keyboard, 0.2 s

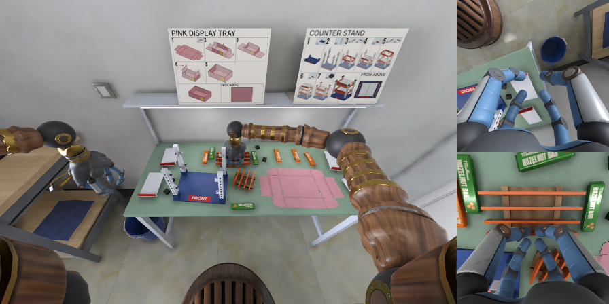R 34 712 615, 0 98 18, 72 13 -69, 19, tips 0 -20 179, 20 0 179, 0 19 179, -19 0 179. L -517 578 359, 0 100 0, -91 0 -42, 47, tips 0 33 179, 33 0 179, 0 -33 179, -33 0 179. Base. Head 0 46. Camera 765, 0 72 69, 100 0 0

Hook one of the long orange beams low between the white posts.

R> f15
